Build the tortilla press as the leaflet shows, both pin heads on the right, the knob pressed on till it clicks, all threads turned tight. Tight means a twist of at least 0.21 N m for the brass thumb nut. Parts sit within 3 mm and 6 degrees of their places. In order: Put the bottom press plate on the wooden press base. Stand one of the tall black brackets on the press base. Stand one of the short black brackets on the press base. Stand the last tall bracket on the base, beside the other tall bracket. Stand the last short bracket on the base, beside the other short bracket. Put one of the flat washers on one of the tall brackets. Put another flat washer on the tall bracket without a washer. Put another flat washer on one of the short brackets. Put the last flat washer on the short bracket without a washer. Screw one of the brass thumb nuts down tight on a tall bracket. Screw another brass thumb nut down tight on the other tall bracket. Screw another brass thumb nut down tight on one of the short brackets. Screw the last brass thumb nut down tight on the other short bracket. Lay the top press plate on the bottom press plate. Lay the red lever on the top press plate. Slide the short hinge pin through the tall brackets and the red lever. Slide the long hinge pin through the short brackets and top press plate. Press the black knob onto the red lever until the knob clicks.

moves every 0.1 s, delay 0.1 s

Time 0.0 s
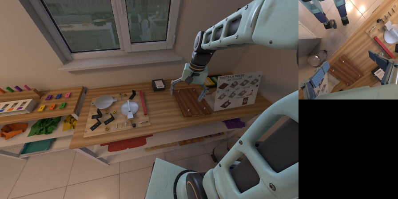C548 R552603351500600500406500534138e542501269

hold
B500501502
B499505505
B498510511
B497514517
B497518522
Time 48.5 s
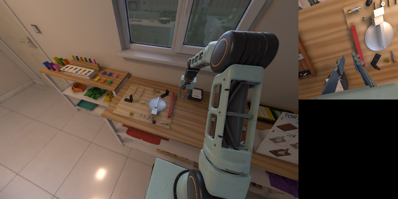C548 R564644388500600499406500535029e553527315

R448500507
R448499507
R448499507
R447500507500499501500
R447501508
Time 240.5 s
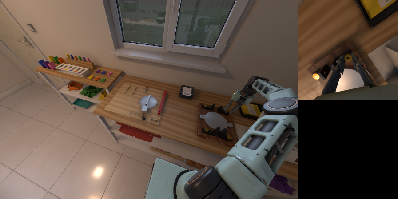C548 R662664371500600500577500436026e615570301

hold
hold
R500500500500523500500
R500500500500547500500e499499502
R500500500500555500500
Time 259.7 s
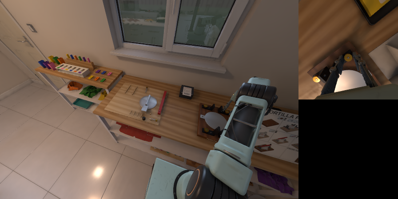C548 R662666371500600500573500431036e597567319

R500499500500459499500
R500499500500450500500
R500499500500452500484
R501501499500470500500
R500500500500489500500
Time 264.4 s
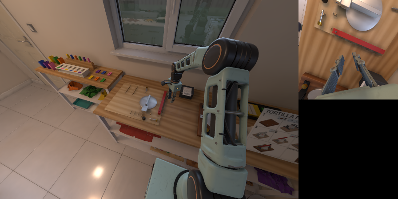C548 R547652392501600499466501594034e552533320

R445500509500472500500e481512510
R445501509500472501500e480514511
R447502509500473501500e480516511
R450503509501474500500e480517511
R457506508501476500500
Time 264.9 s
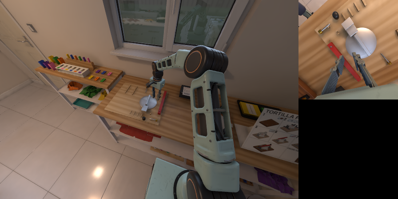C548 R514652398500600499419501559034e542540326

R466509506500480500500
R479512504500486501500
R492512502501492501500
R499508500501495501500
R501503500500498500500
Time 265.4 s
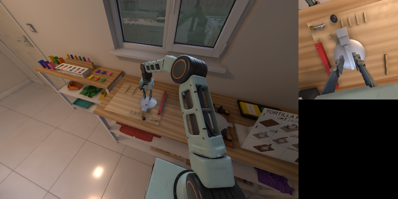C548 R499657401500600500405500530034e535549331

R500501500
hold
hold
R501500500
hold
R501504500
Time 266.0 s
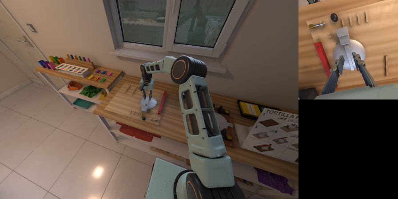C548 R499658401500600500404500528034e535549331

R501512501500501500500
R501517501
R500518501500501500500
R500516500
R500517500
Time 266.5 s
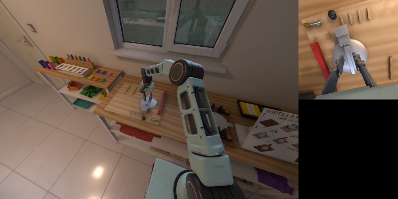C548 R499666401500600499404501529034e534552333

R500515500
R500512500
R499508500
hold
hold
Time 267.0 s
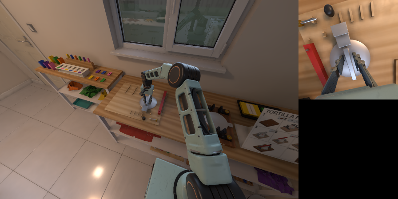C548 R499672401500600499404501529034e533557334

R500500500500500500466
hold
R500500500
hold
hold
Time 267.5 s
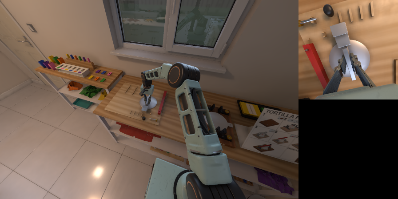C548 R499672401500600499404500529016e533557334

hold
hold
hold
R502491499500502500500
R505482498500506500500
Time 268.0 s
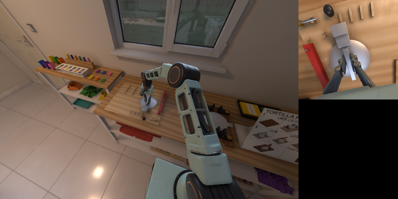C548 R499672401500600499404501529015e533557334

R517471496501516501500
R531465491501525500500
R544470487500531500500
R548477484500534500500
R552484483499535500500e522474483
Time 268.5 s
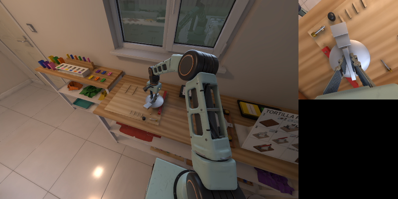C548 R514660396500600500425500566015e539543328

R552486483499535500500e521478484
R554488483500535500500
R553489483500534500500
R553490482499535499500
R553492482499534499500
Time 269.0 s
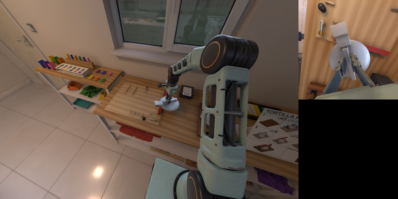C548 R540655387499600500477500597015e550530318

R552492483500534499500
R553491483500534499500
R553491483500534500500
R554491483500535499500e516494490
R553491482500534499500e516496491
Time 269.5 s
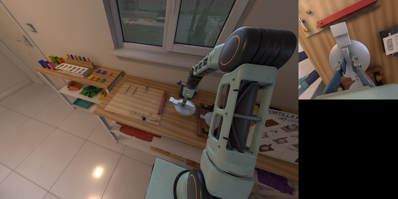C548 R569652377499600500543500590015e557524311

R552491482500534500500e513497493
R553491482500535500500e513499495
R553492483500534499500
R552493483500534499500
R553493483500534499500
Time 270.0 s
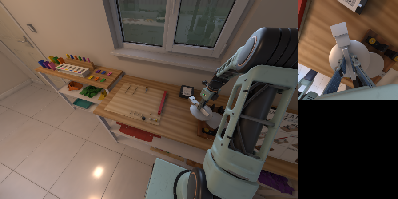C548 R601649367500600500593500538015e565524308

R553494483500534499500
R551496483500533499500
R545499485500529499500
R537502487500524499500
R525506491500518499500
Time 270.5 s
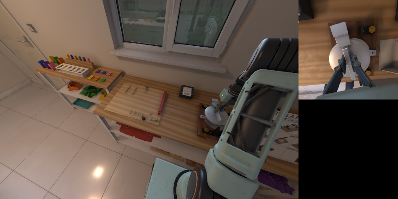C548 R628649358500600500597500477015e573528309

R513509495500512500500
R505508498
R501506499
R500501500500500499500
R499498500
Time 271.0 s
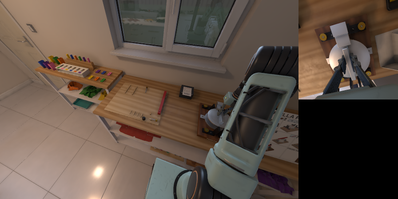C548 R634654356500600500593500463015e577533311

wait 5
R499496499
hold
hold
hold
R500501500500500501500
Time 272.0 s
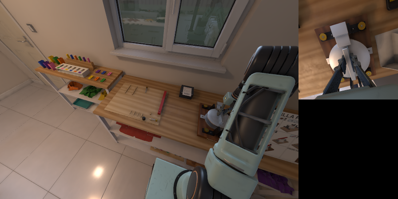C548 R634654356500600500593499463015e577533311

R500506501
R500510501
R500508501501500500500e506504500
R499507499
R500508499
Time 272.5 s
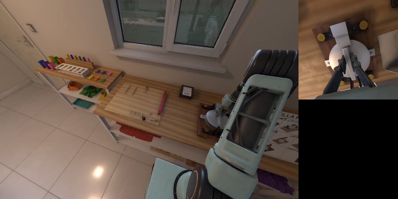C548 R634659356499600500593501463015e579535312

R499507500
R500505500
hold
hold
hold
hold
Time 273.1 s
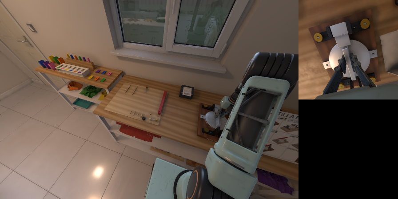C548 R634663356499600500593501463015e581537313

R499498500
hold
hold
R500501500500500500510
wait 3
R499496499
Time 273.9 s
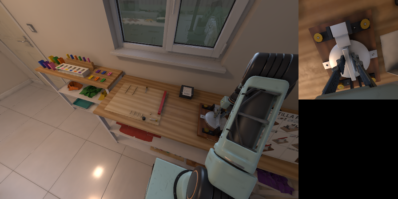C548 R634664356499600500593501463025e581538314

R499488499
R500479500500495500500
R500470500500485500500
R496468502500472500516
R489470506500459500500
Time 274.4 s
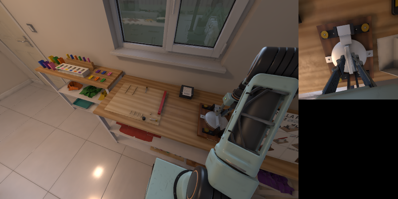C548 R634653356500600500597500478025e579533311

R482479511499451500500
R475488514499448500500
R471496516500448500500e499494494
R470500517500449500500e500496496
R470502517500449500500e500499499
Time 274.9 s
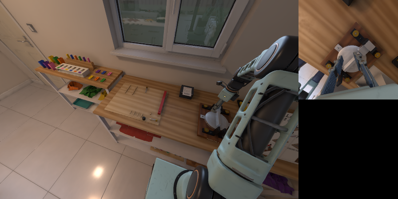C548 R621645363500600499576500565041e577527305

R469503518500448500500
R469503517500448500500
R470503516500449500500
R470504516500448501500
R470504516500449501500
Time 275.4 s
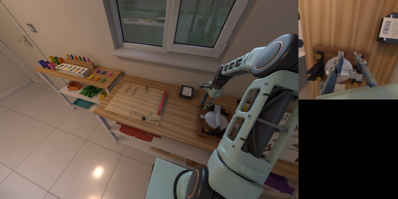C548 R605647373501600500487501599041e576527306

R470503517500449500500
R470502518500449500500e504507505
R470503517500449500500e506509506
R471504516500449500500
R469503517500448500500
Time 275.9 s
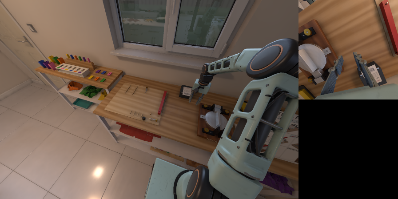C548 R588649382501600500410501544041e578531309

R469503517500448500500
R470504517500449500500
R470503517500449501500
R470503517500449501500
R470503517501449500500e502517512
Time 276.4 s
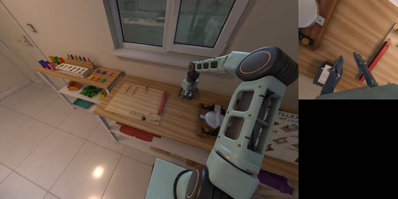C548 R572651392500600500414500450041e579537315

R469504517501449500500e501519513
R470503516500449500500
R470503517500449500500
R469503517501448500500
R471504517501449500500
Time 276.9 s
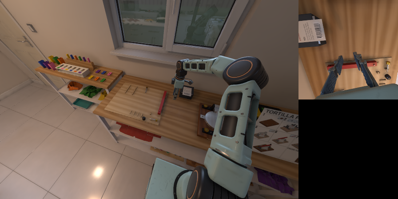C548 R555652401500600500494500400041e577548323

R470504517500448500500
R470506516500449500500
R472507515501451500500e487523515
R478509513501457500500e490523512
R486512508501465500500
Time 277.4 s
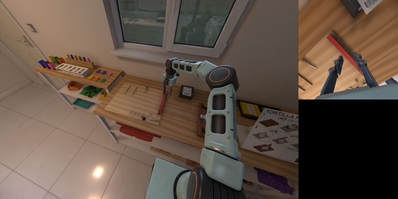C548 R539655410499600499578500437041e570560331

R493512504501474500500
R498509502501483500500
R500506501500491500500
R500503500500496500500
hold
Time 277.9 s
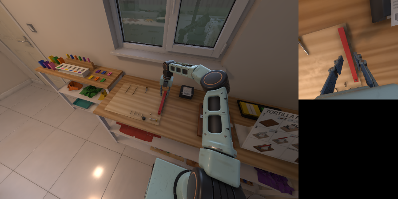C548 R536660412500600499595500469041e568566334

hold
hold
hold
R498505495
R496511489
R495519485
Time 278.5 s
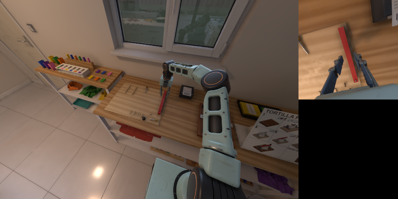C548 R536661411500600500595500469041e569566334

R494523484
R496523489
R498519496
R500515499499500500500
R500510500
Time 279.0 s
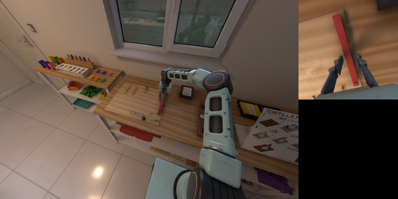C548 R534672405500600500595500469041e571567334

R500505500
hold
R500500501
R500500501500500500460
R500500500500500500460
